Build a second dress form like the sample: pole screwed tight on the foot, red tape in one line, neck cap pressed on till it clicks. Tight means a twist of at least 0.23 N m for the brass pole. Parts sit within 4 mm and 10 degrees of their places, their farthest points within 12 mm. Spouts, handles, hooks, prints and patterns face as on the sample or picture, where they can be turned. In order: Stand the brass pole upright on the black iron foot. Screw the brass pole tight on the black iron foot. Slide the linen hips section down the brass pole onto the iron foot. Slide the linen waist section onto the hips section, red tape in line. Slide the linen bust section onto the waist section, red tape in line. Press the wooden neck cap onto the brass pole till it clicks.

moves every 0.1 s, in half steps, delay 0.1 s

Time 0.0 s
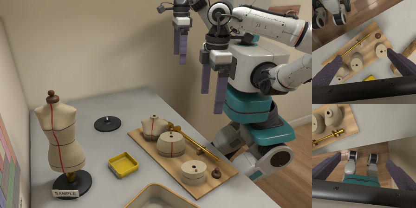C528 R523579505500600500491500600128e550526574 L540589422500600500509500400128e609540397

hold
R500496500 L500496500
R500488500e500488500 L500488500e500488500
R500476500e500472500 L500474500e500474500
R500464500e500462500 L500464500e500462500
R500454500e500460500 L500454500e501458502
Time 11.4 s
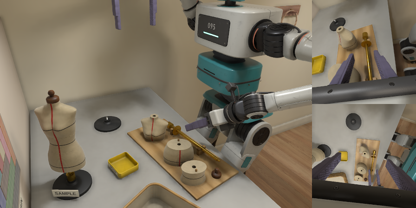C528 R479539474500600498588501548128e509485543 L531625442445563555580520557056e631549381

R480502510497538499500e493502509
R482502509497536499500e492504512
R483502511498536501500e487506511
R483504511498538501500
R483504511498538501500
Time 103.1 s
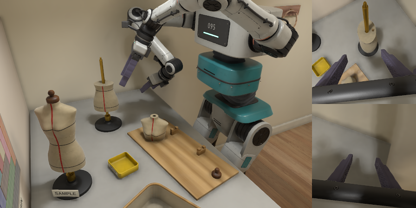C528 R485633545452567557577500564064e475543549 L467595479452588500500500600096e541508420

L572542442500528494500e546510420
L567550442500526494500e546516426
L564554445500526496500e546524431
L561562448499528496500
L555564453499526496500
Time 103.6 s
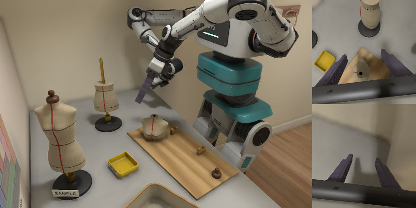C528 R485633545452567557577500564064e475543549 L484606465457589511524500597096e551512403

L548564462499522496500e530548450
L537554473499520496500e524556456
L523538482499514498500e519548467
L513522489499508498500e511530483
L507510495
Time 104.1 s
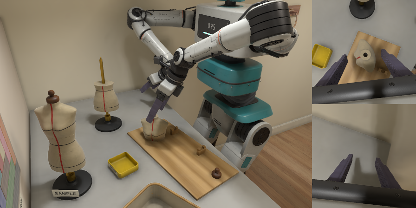C528 R485633545452567557577500564064e475543549 L496621456462591519544500590096e560526389

hold
hold
L498510501
L496524501
L493542503
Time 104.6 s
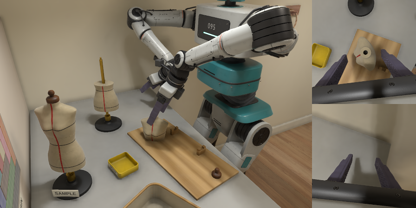C528 R485633545452567557577500564064e475543549 L496624455463591519545500590096e559527389

L491554504
L489562504e473542508
L489564504e478554504
L491554504e490562497
L493540503e495544498
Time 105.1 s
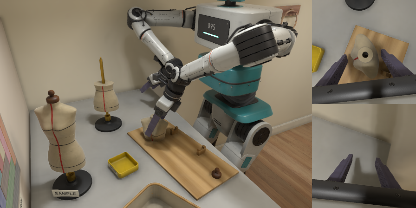C528 R485633545452567557577500564064e475543549 L493639457463591519545500590096e553541390

L496526501e494522502
L498512501
L498504501
hold
hold
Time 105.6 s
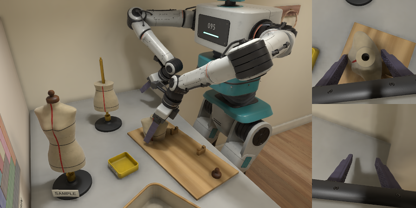C528 R485633545452567557577500564064e475543549 L492644457463591519544500590096e552544390

hold
L502500499501500502460
L502500499501500502460
L500500500500500500460
hold
L498500501500500500460
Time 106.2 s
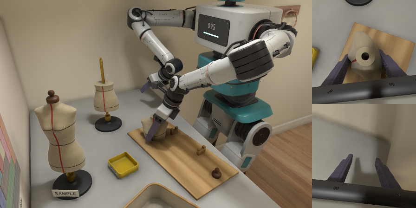C528 R485633545452567557577500564064e475543549 L493644457462591519544500590078e553544390

L500500500500500500490
L500496500500500500490
L500490500500500500490
L498474501
L494458502500498500500
L486440501e500454506
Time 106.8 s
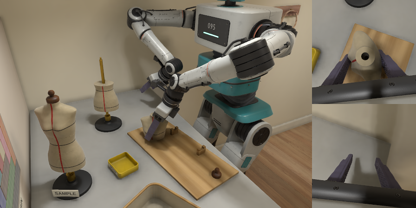C528 R485633545452567557577500564064e475543549 L492640457462591519544500590078e554541390

L474422506499498498500
L464410507499496498500
L455406507
L451404506500496500500
L448402505500494500500
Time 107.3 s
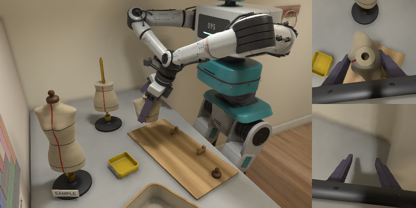C528 R485633545452567557577500564064e475543549 L483617458462591517542500591078e553527393

L445404506e490458525
L443406507500496500500
L441408508500496500500
L439408509501496502500
L437410514501494502500
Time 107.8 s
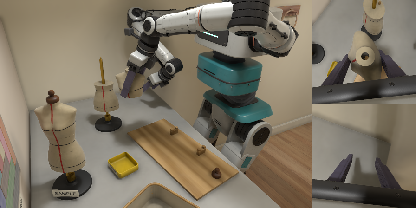C528 R485633545452567557577500564064e475543549 L468591460462591516538500593078e548518401

L433414520501494502500
L435422525498494501500
L439430526498494501500
L449444524501494502500
L466464517501496502500
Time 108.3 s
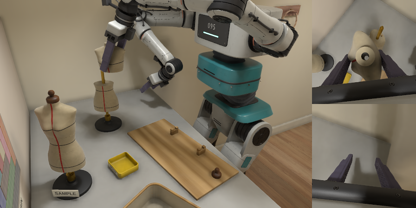C528 R485633545452567557577500564064e475543549 L451569467461591514533500594078e539513417

L480482510
hold
hold
hold
hold
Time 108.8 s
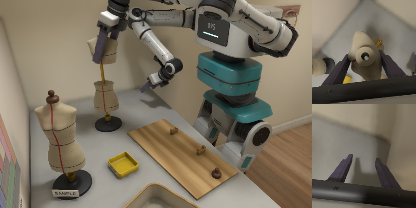C528 R485633545452567557577500564064e475543549 L447566468461591513532500595078e537513420

hold
L498492505500498500500
L492484514500496500500
L486478531500492500500
L481480546499488503500
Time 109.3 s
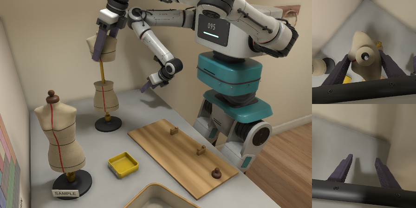C528 R485633545452567557577500564064e475543549 L445563472460591512529499596078e536512425

L477488552499486503500
L475498552499488503500
L480508542501490502500
L487516527501494502500
L494518513501496502500
